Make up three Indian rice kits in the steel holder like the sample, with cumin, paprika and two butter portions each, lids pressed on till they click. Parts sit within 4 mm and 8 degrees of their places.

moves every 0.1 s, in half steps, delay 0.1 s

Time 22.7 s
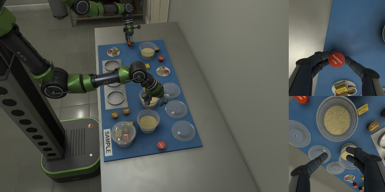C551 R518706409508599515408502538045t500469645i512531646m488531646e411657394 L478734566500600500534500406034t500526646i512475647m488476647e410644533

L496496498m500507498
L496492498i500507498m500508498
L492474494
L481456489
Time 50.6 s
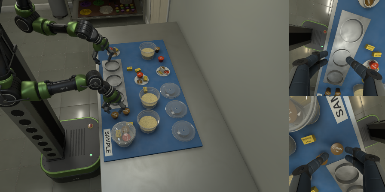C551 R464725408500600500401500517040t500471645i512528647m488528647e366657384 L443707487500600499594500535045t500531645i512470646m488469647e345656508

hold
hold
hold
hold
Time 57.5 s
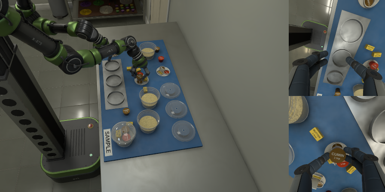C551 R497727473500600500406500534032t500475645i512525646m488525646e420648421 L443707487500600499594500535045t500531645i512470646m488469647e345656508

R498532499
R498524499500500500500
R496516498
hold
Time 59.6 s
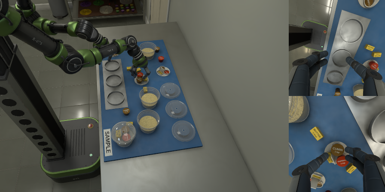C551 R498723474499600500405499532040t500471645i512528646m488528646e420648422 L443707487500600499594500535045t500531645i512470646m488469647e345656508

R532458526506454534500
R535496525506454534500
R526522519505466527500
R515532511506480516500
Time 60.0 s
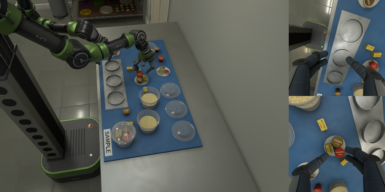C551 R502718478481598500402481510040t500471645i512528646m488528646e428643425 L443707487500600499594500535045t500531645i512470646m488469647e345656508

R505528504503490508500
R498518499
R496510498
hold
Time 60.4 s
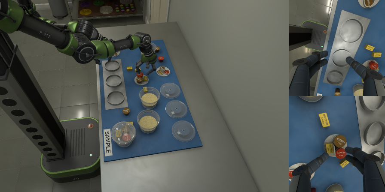C551 R503722479476597500403476503040t500471645i512528646m488528646e435638428 L443707487500600499594500535045t500531645i512470646m488469647e345656508

hold
hold
hold
hold
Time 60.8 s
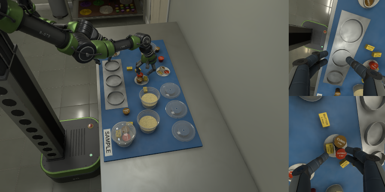C551 R503723479476597500403476503040t500471645i512528646m488528646e435638428 L443707487500600499594500535045t500531645i512470646m488469647e345656508

hold
R497500496t500503500i500496500m500496500
R497502496t500511500i500488500m500489500
R497504496503500499500m500489500
R499506497i500493500m500493500
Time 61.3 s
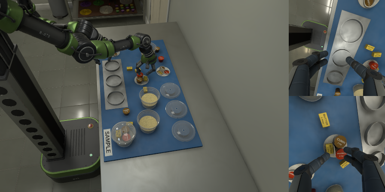C551 R503723479476597500403476503029t500476645i512522647m488522646e435638428 L443707487500600499594500535045t500531645i512470646m488469647e345656508

R499514497t500502499i500497499
R499524497t500502501i500497500m500497500
R498528499t500501500i500498500m500499500
R498528499t500504499i500497499m500497499
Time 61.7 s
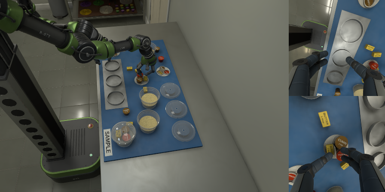C551 R503726479476597501403476503018t500482645i512517646m488517646e435638428 L443707487500600499594500535045t500531645i512470646m488469647e345656508

R496520498t500501500i500499500m500499500
R496514498t500503499i500498499m500497499
Rt500500501i500500501m500499501
Rt500501500i500499500m500499500
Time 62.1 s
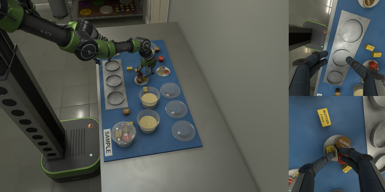C551 R503729479476597501403476503014t500484644i512515646m488515646e437636430 L443707487500600499594500535045t500531645i512470646m488469647e345656508

R499500497t500500501i500500501m500500501
hold
hold
hold
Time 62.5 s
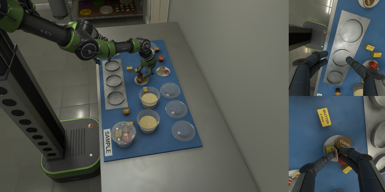C551 R503730479476597501403476503013t500484645i512515647m488515647e437635430 L443707487500600499594500535045t500531645i512470646m488469647e345656508

Rt500505500i500495500m500494500
hold
Rt500505500i500494500m500494500
Rt500505500i500494500m500494500
Rt500505500i500494500m500494500
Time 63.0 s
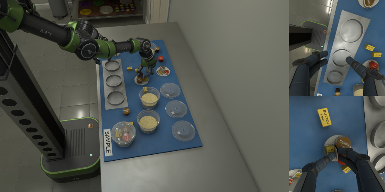C551 R503729479476597501403476503005t500489645i512511647m488510647e437635430 L443707487500600499594500535045t500531645i512470646m488469647e345656508

Rt500503500i500495500
Rt500504498i500497498m500497498
Rt500508495i500494496m500494496
Rt500511494i500492495m500492495
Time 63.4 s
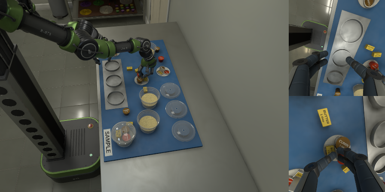C551 R503729479476597501403476503000t500490646i512508648m488507648e438635430 L443707487500600499594500535045t500531645i512470646m488469647e345656508

Rt500510495
Ri500492497
Rm500492497
R496498498
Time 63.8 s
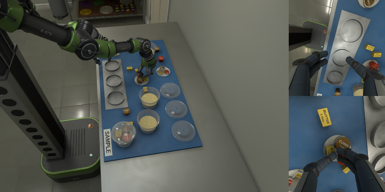C551 R503729479476597501403476503000t500492645i512507646m488507646e437635430 L443707487500600499594500535045t500531645i512470646m488469647e345656508

hold
R496490498
R497476496
R499454488499508497500
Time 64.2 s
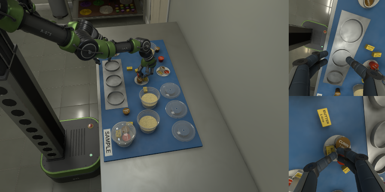C551 R503729479476597501403476503000t500492645i512507646m488507646e437636430 L443707487500600499594500535045t500531645i512470646m488469647e345656508

R500426471497518496500
R500410449496534494500
R500408425495550491500
R500420407496562489500
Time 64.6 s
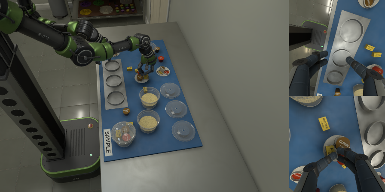C551 R504720476478597502403478511000t500492645i512507646m488507646e432641425 L443707487500600499594500535045t500531645i512470646m488469647e345656508

R501434399497570488500
R502448397498572486500
R502458397500572487500
R501466396502572487500
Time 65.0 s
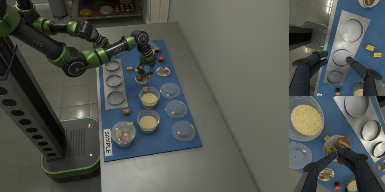C551 R504708461486599507412484545000t500492645i512507646m488507646e425648416 L443707487500600499594500535045t500531645i512470646m488469647e345656508

R500472398504572486500
R500478398506570487500
R501482399509570486500
R501484399510570487500
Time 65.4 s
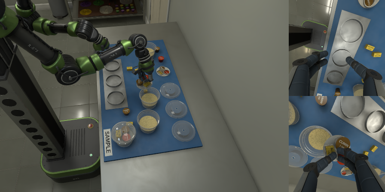C551 R505704445498599513436489576000t500492645i512507646m488507646e419652409 L443707487500600499594500535045t500531645i512470646m488469647e345656508

R501488399510570487500
R501490401511570490500
R501494401513570491500
R500496398515570492500
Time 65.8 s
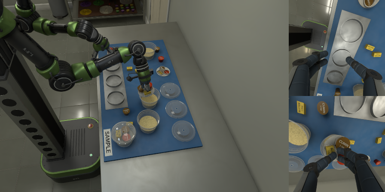C551 R506701429511598518468487594000t500492645i512507646m488507646e415655402 L443707487500600499594500535045t500531645i512470646m488469647e345656508

R501498399517570492500
R500502398517570497500
R502504397520570500500
R502510397519568507500
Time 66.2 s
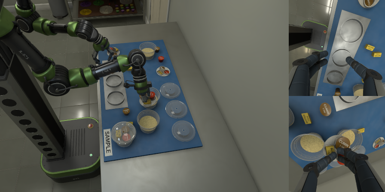C551 R506701412522595520506478597000t500492645i512507646m488507646e412656397 L443707487500600499594500535045t500531645i512470646m488469647e345656508

R503516400518566513500
R504522413515556520500
R503526433512544526500
R502526454508528526500
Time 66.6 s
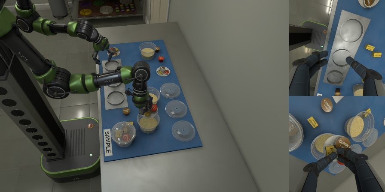C551 R507704396525595521542470586000t500492645i512507646m488507646e415655393 L443707487500600499594500535045t500531645i512470646m488469647e345656508

R500522476504514520500
R498516490
R496510498
R497504501
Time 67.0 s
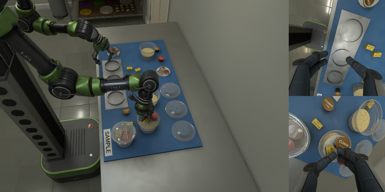C551 R508708391516596522555473579000t500492645i512507646m488507646e422653391 L443707486500600499594500535045t500531645i512470646m488469647e345656508

hold
hold
R500500500
hold
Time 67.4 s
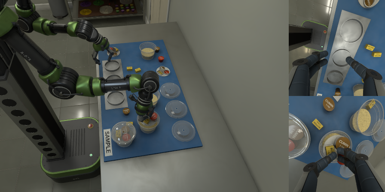C551 R507709391515596522555473579000t500492645i512507646m488507646e422653391 L443707487500600499594500535045t500531645i512470646m488469647e345656508

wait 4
R497498501
R496498503
hold
hold
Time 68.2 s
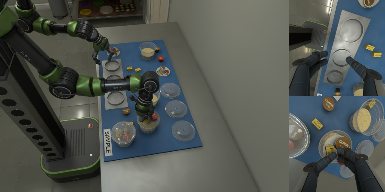C551 R508709391515596522555473579000t500492645i512507646m488507646e422653391 L443707487500600499594500535045t500531645i512470646m488469647e345656508

hold
R497514501499502502500
R497530501498504504500
R497542501
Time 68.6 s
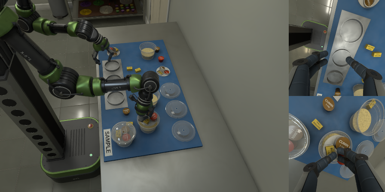C551 R507710391515596522556473579000t500492645i512507646m488507646e422653391 L443707487500600499594500535045t500531645i512470646m488469647e345656508

R497546501
R497542501
R497536501
R497526501
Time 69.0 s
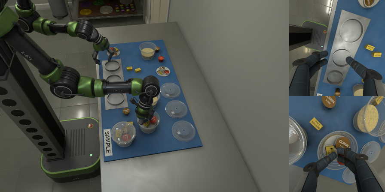C551 R507717391514597521557475578000t500492645i512507646m488507646e423653392 L443707487500600499594500535045t500531645i512470646m488469647e345656508

R497518501
hold
hold
R498500499
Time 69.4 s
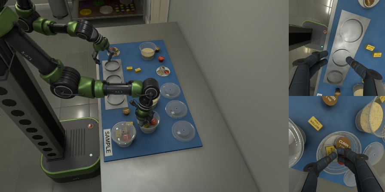C551 R507720391514597521557475578000t500492645i512507646m488507646e424652392 L443707487500600499594500535045t500531645i512470646m488469647e345656508

hold
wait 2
Rt500505498i500496498m500496498 L506500483500506500500
R497496501t500501500i500499500m500499500 L519504460500512500500
R497494501t500498500i500502500m500502500 L537510422500522500500
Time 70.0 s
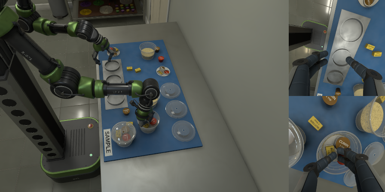C551 R507721391514597521557475578000t500491645i512508646m488508646e424652392 L444707485500600500594500533045t500531645i512470646m488469647e345656508

Rt500497500i500503500m500503500 L555514389500530500500
R498494499 L566518365500538500500
R498492499i500501500m500501500 L572520353500540500500
R498492499i500501500m500501500 L571522350498542499500
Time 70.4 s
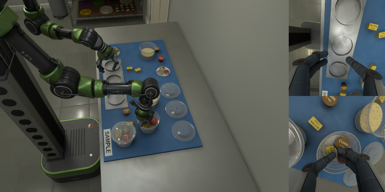C551 R507720391514597521557475578005t500489645i512510646m488510647e424652392 L453709468499600500599501517045t500531645i512470646m488469647e357658506

R498490499m500501500 L572524348498542499500
R497482501i500501500 L571526350498542499500
R498470499500498500500t500499500 L573528351498542499500
R497458492496488498500 L572532353498542499500
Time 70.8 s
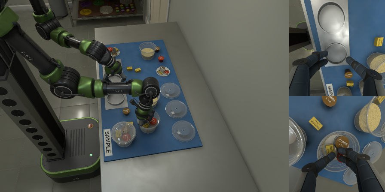C551 R507718391514597521557475578006t500488645i512511646m488511647e423653392 L465714444499600501600501494045t500531645i512470646m488469647e374659496

R500450480493472497500 L570538356498542499500
R501452465486450496500 L563544373498536499500
R504458453483432494500 L551548393498530499500
R504468444478420494500 L533544431497520496500
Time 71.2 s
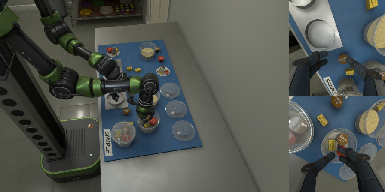C551 R508711387512597519542477588007t500487645i512511647m488511647e422653391 L476720421499600501596501472045t500531645i512470646m488469647e391655482

R503476442478416494500 L517536464
R502484445479420497500 L506524487
R503488453481428498500 L501514498498502499500
R502492463486444498500
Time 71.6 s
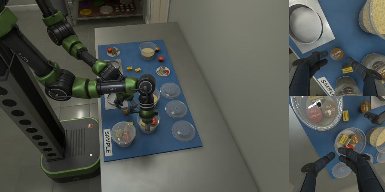C551 R509707378507599513499487599007t500487645i512511647m488511647e418654391 L479726414500600500594500466045t500531645i512470646m488469647e398651475

R501494474490462498500
R501496485494478499500
hold
hold
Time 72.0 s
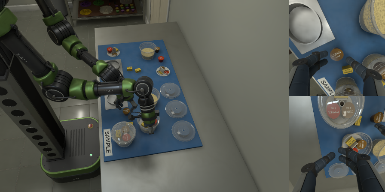C551 R509707373505599509477492597007t500487645i512511647m488511647e416655390 L479727414500600500594500465045t500531645i512470646m488469647e398651475

R496498503500500500500
hold
hold
L497500501
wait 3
Rt500491500i500509500m500509500 L499512502
Rt500483500i500517500m500518500 L499524502
